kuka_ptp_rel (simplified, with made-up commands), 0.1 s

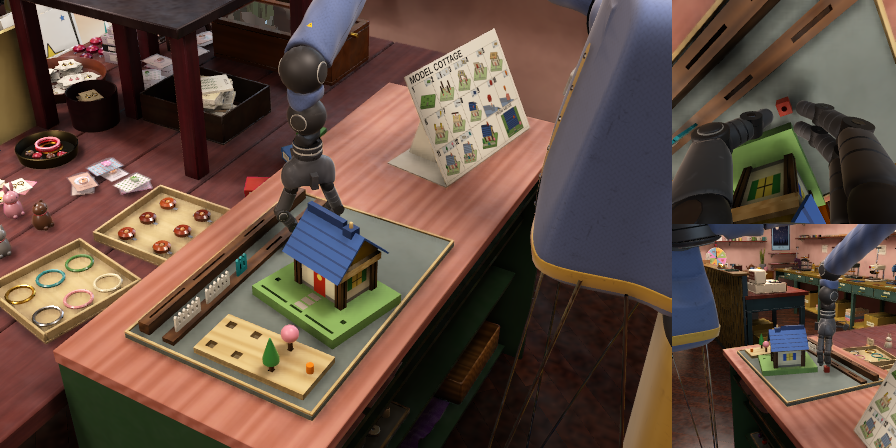R joints 100 26 -125 114 -58 -3 -44, 644 -99 66, -1 0 -100, -79 -62 0, 28, tips 0 -26 176, 15 25 178, -15 25 178. Torso joints 829. Camera 95 1303 1107, 27 -78 -57, -94 -33 0

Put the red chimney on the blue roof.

PTP_REL {A1 -0.45, A2 -0.17, A3 -0.16, A4 -0.20, A5 0.13, A6 -0.72, A7 0.13}
GRIP(19.1)
